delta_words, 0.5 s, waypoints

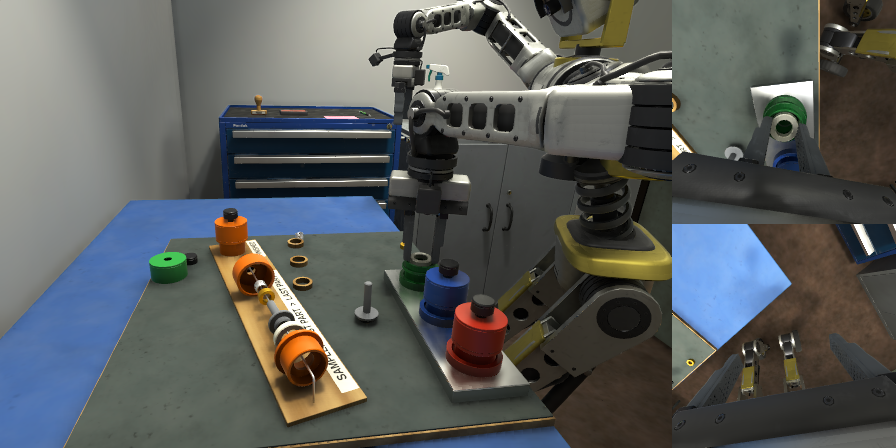R 169 125 1098, 0 100 0, 31 0 95, 110. L 138 270 600, 0 100 0, 98 0 -18, 31. Base. Camera 1170, 1 35 94, 100 -3 0

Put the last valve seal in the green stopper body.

L right 0 open 11 B500500500
